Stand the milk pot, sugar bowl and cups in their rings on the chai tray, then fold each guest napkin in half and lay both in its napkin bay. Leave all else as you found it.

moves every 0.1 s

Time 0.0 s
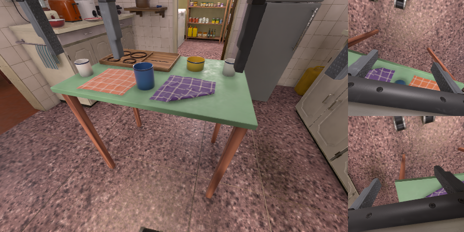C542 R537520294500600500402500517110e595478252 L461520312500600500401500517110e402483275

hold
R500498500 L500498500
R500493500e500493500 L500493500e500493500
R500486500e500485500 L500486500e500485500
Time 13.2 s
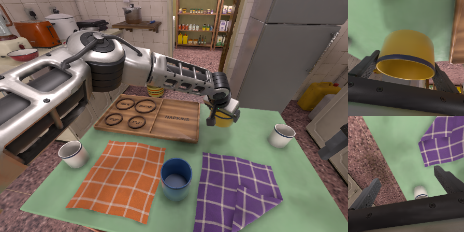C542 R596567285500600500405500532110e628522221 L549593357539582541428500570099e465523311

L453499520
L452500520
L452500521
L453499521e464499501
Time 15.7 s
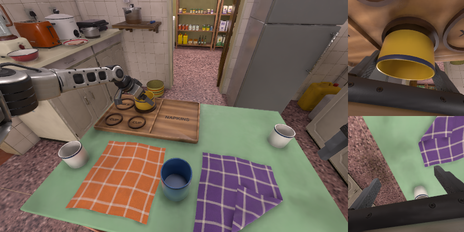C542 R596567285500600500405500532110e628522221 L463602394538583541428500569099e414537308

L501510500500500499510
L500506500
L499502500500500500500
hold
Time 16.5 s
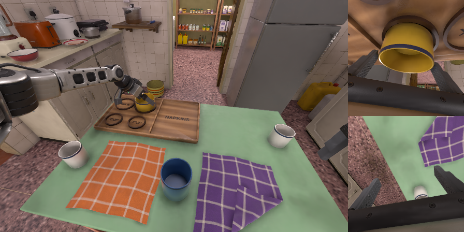C542 R596567285500600500405500532110e628522221 L464599394539583541428500569109e414536308

L507461481499495500500
L511469468498490500500
L515482458497487501500
L518491453496486501500
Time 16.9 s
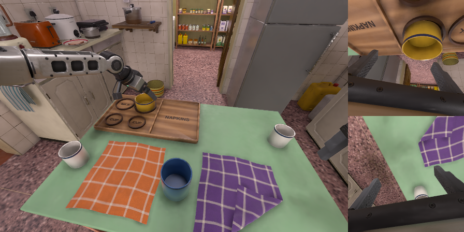C542 R596567285500600500405500532110e628522221 L468586381533584544419501559109e406522303

L519494451496485500500
L519495450496485500500e498480494
L518495450497485501500e503482497
L519495451497485501500e507485500
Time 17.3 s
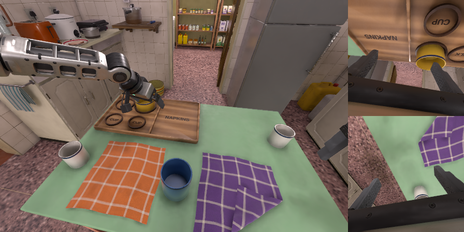C542 R596567285500600500405500532110e628522221 L476583360522586546408502540109e405514300

L519495451496485500500e510487502
L519494451496486500500e514486504
L518494450496486500500
L518494450497485501500
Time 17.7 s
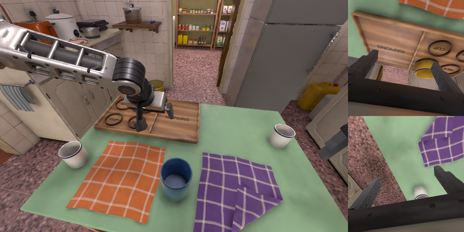C542 R596567285500600500405500532110e628522221 L484580338512588546402503519109e411508302

L518495451497485501500
L519495451496485500500e536484508
L519495450496485500500
L518494450497485501500
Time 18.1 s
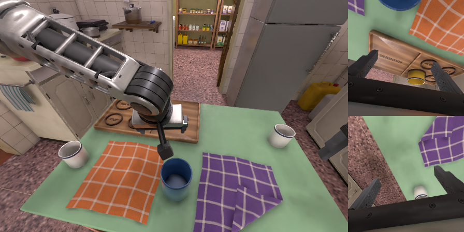C542 R596567285500600500405500532110e628522221 L492578316501590543400502496109e426501305

L518495450497485501500
L518498452497486500500
L516504456497487500500e546494499
L510513472498492500500
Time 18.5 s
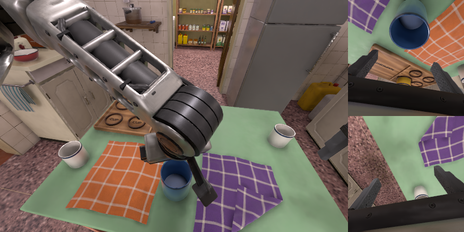C542 R596567285500600500405500532110e628522221 L499577296491592539403501476109e447497306

L504519489499497500500
L501514498
hold
hold
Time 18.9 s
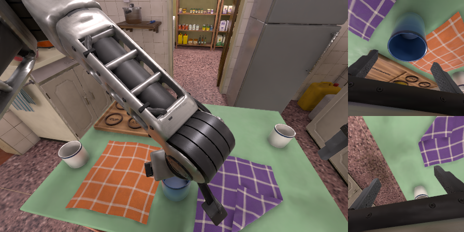C542 R596567285500600500405500532110e628522221 L501582293490592538404500473109e452500307

hold
L500511501
L500522501
L500528501499500500500
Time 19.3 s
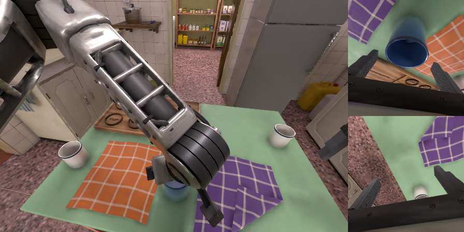C542 R596567285500600500405500532110e628522221 L501589293490592538404500473109e454503308

L500528500
L500526500
L501522500
L501513500
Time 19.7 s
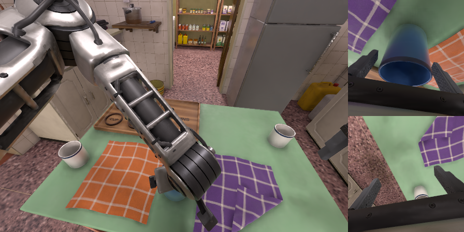C542 R596567285500600500405500532110e628522221 L501599293490592537404500473109e457510310

hold
L500500500500499500500
L499500500500499500460
L500500500500500500460
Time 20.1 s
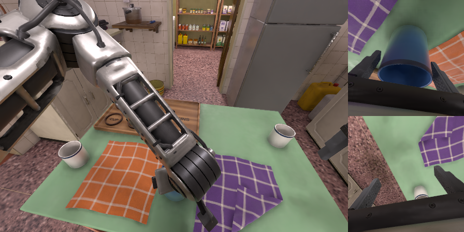C542 R596567285500600500405500532110e628522221 L501600293489592537404500472085e458511310

L500500500500500500460
L500499500500500500490
L500497500500500500490e501495498
L500486500500500500490
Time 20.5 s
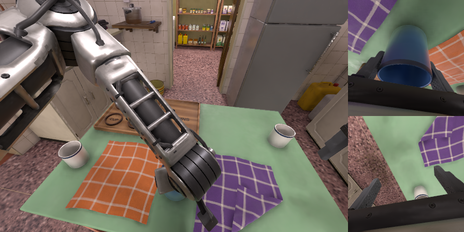C542 R596567285500600500405500532110e628522221 L501598293489592537404500472084e458510310

L499474501
L496462507
L491457515
L482467528
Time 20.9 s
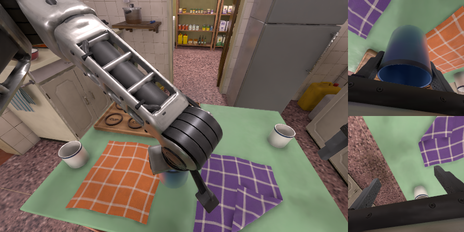C542 R596567285500600500405500532110e628522221 L498582298490592537404500472084e448501308

L474481539
L471492545e451500494
L471498546e456504493
L471500546e460507492
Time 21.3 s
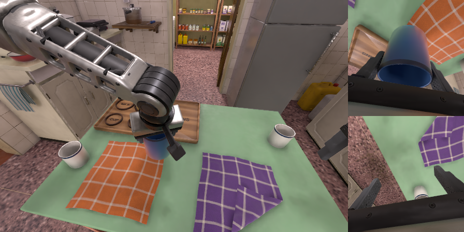C542 R596567285500600500405500532110e628522221 L485580317489593536404500472084e427501305

L470500547e464509491
L470499547e469509491
L470499546e474509492
L471500545e479509493
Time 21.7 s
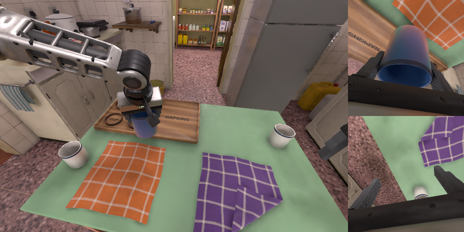C542 R596567285500600500405500532110e628522221 L472580338489592536404500472084e413505302

L470500546e483509494
L470499546e487509496
L471499546e491508498
L471499546e495508500
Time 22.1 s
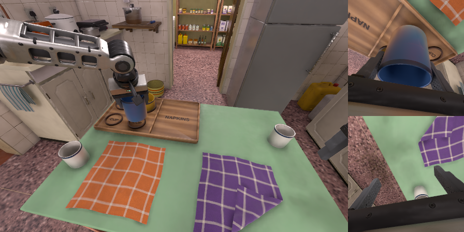C542 R596567285500600500405500532110e628522221 L459580358489592536404500472084e407509300

L471499546e499508502
L471499546e503509505
L471499546e507510508
L471499546e511510510
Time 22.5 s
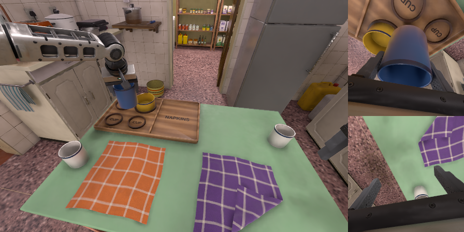C542 R596567285500600500405500532110e628522221 L446580378489593536404500472084e408513302

L472500546e515513512
L474503543e519516514
L477508539e523519515
L484517529e522518512
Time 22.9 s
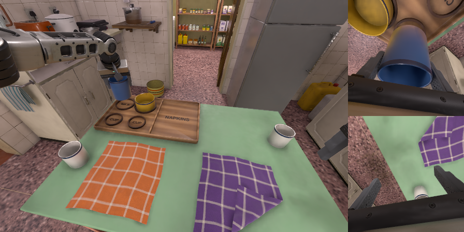C542 R596567285500600500405500532110e628522221 L434582396489593536404500472084e416520308

L491525517
L497526507
L501523502
L502513500
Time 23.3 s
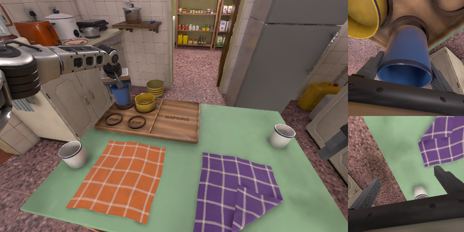C542 R596567285500600500405500532110e628522221 L433593399489592537404500472084e421527310

L501504500
hold
hold
L501504499
L501509499
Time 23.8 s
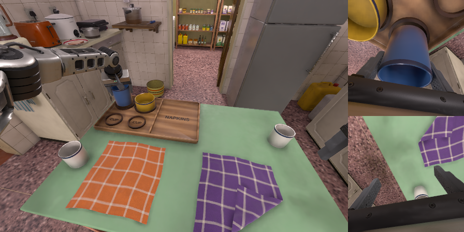C542 R596567285500600500405500532110e628522221 L433594399489592537404500472084e421528310

L500511499
L500509500500500500513
L501505500
hold
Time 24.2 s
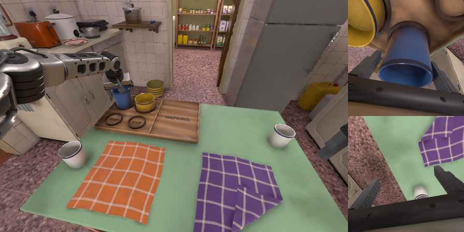C542 R596567285500600500405500532110e628522221 L433598399489592537404500472097e421530311

hold
L499498500
L499488500
L500475499
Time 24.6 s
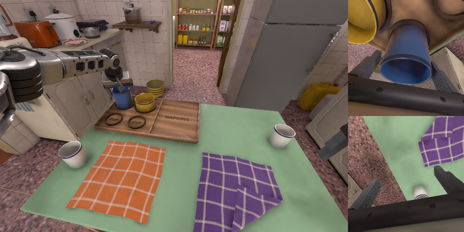C542 R596567285500600500405500532110e628522221 L433594399489592537404500472097e421529310

L499463493
L496458485499500499500e479473488
L492468469498500499500e467472480
L489483455497500499500
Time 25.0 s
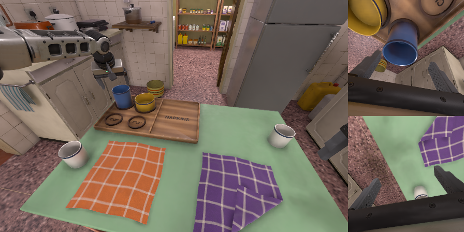C542 R596567285500600500405500532110e628522221 L431579389490593535404500472097e411518305

L487495448496500499500
L488501447496500499500
L488504446496500499500e463499467
L487504446496500499500e466503466
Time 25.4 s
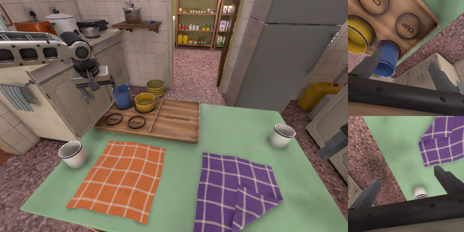C542 R596567285500600500405500532110e628522221 L425579366491595531404500472097e393516291

L487504447496500499500e469507465
L487504447495500499500e471514464
L488504446495500499500
L487504446496500499500
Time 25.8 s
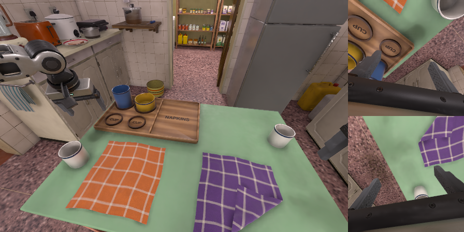C542 R596567285500600500405500532110e628522221 L420581343493596526404500473097e380521275

L487504447496500499500
L487504447496500499500
L488507449496500499500
L489512454496500499500
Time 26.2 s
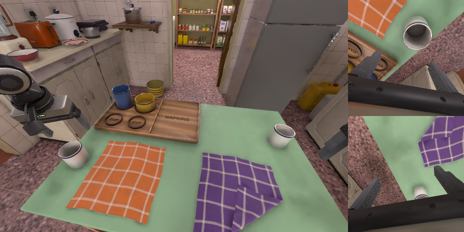C542 R596567285500600500405500532110e628522221 L415583320495598521404501473097e372533256

L492518471497500500500
L496522488
L499515498
hold
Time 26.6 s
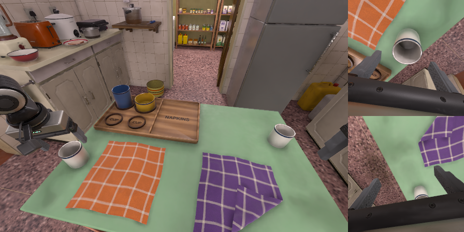C542 R596567285500600500405500532110e628522221 L413590315495598519404500473097e371538248

hold
hold
L500511500
L500521500
L500526500
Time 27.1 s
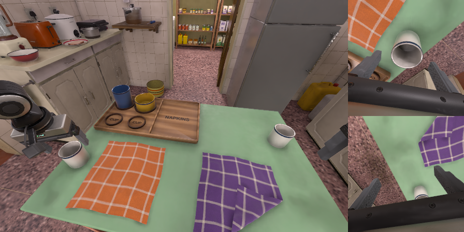C542 R596567285500600500405500532110e628522221 L413594315494598519404500472097e371537249

L500527500
L500525500
L500521500
L500512500
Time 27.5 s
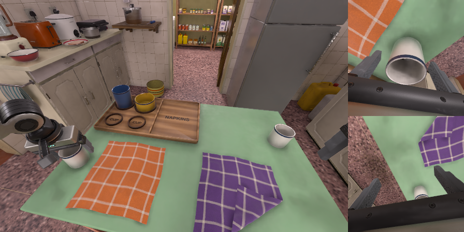C542 R596567285500600500405500532110e628522221 L413605315494598519404500472097e371536250

L500504500
hold
L500500500500500500460
L500500500500500500460
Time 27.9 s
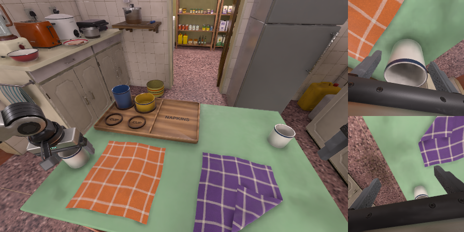C542 R596567285500600500405500532110e628522221 L413606315495598519404500473083e371536251

L500500500500500500460
L500500500500500500490
L500498500500500500490
L500487500500500500490
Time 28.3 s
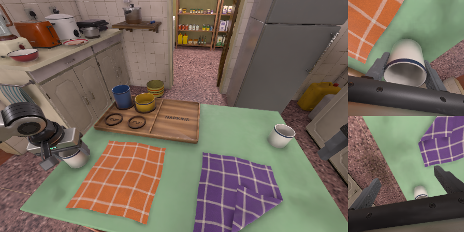C542 R596567285500600500405500532110e628522221 L413606315495598519404500473066e371536250

L501474503
L504468515
L508471530
L512482543
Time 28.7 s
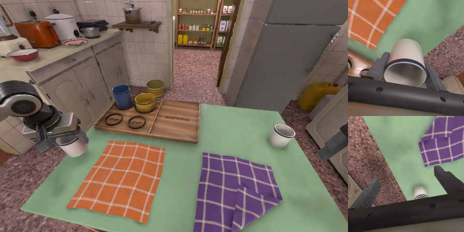C542 R596567285500600500405500532110e628522221 L415594322495598519404500473066e372534256

L514493550
L514498552
L514499553
L515499553
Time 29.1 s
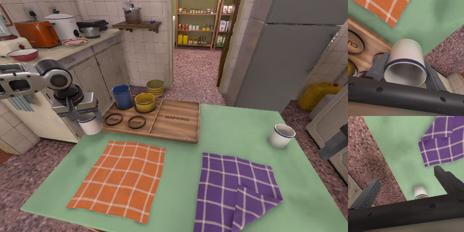C542 R596567285500600500405500532110e628522221 L421592344495598519404500472066e381526278

L515500553
L513504549
L511509543
L506516526
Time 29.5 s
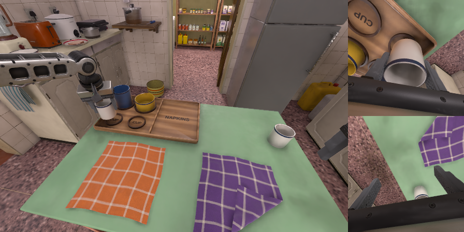C542 R596567285500600500405500532110e628522221 L427594365495598518404500472066e394525294

L501520510e510504510
L498514501e503501503
L499504500e500500500
Le499500499
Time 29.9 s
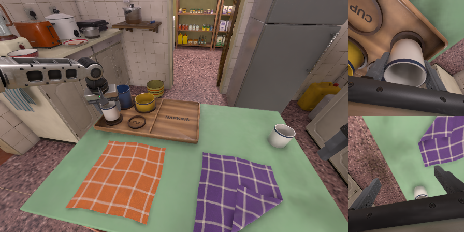C542 R596567285500600500405500532110e628522221 L428599368495598519404500473066e397526297

hold
hold
hold
R502503509503498500500 L500505500
R503506519508496499497 L500510500
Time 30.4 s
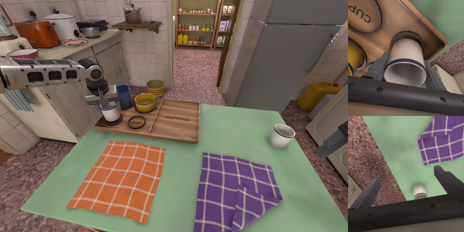C542 R596568287500600504405499530110e628522221 L428601368495598519404500473066e397526297

R505508528512494499500 L500512500
R506510534515493499500 L500511500500500500513
R507510537516492498500 L500506500
R506510538517492498496 L500499500
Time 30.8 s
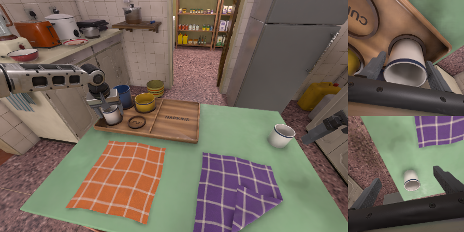C542 R599572302501597525402496519103e628523223 L428604368495598519404500473079e397528297

R506510538517492498500 L500487500
R506510537517492498500 L500474499
R506510537517491498500 L500461494499501500500
R506509537517491498496 L500455486498502500508
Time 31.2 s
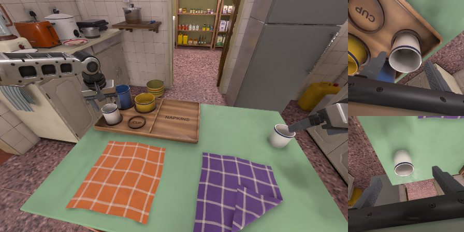C542 R601576318499588548400496505099e628524225 L428591366495598518404500474079e396524295

R506509537517492499500 L501459472497504500500
R506510537516492499500 L501468459495507499506e479489475
R505513535516492498500 L501475451494508499500e478492472
R504516532515493498500 L501480447494508499507
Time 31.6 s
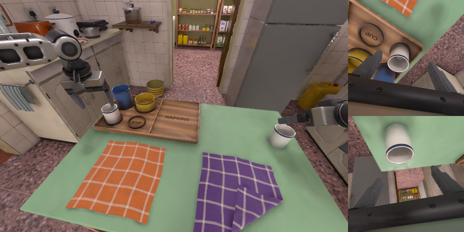C542 R604581334494574567400499492099e628525229 L428577348497599513401499483100e387519285

R503520520510496499500 L501483446494508500500
R501522507504498500497 L501484446493509499506
R501514501 L500484447493509499500
R500505500 L500484449494508499504
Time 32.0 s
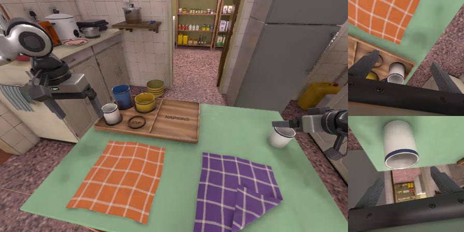C542 R604588338492570571401500489096e628527233 L428570325499600505400500496110e379522273

L501487458495506500500
L501491470495505500500
L501496485
L500499495
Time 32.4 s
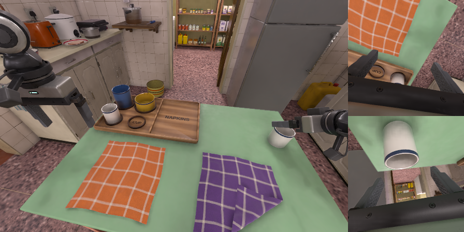C542 R604588338492570571401500489096e628527233 L428567314500600500400500502110e376525267

hold
hold
R501510500
R501521500
